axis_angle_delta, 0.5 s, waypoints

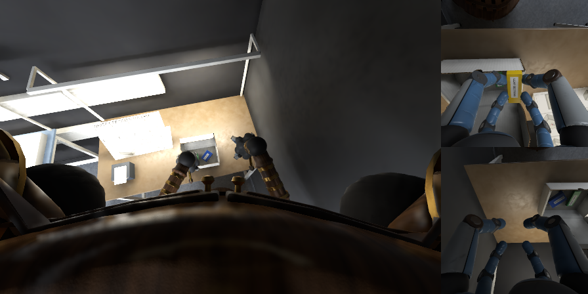R 432 -115 270, 37 7 -92, 50 83 27, 60, tips 0 -40 179, 40 0 179, 0 39 179, -39 0 179. L 360 217 123, 20 17 -96, -84 53 -8, 43, tips 0 32 178, 31 -2 177, 2 -30 177, -31 2 177. Base. Head 2 69. Camera 87 2 1131, 36 1 -93, 3 -100 0

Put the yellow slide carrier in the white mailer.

right position: 0.0 -0.1 0.0; rotation: 0.96 0.13 0.25 0.1; gripper: 6.0; thumb: 0.0 0.1 0.0; index: -0.1 0.0 0.0; middle: 0.0 0.0 0.0; ring: 0.0 0.0 0.0
left position: 2.5 -4.9 -0.2; rotation: 0.61 -0.43 -0.67 2.0; gripper: 2.8; thumb: 0.0 -0.7 -0.4; index: -0.9 0.9 -0.4; middle: -0.9 0.8 -0.3; ring: 0.8 -0.8 -0.3
base: 0.0 0.0 0.0
head: -0.1 0.0
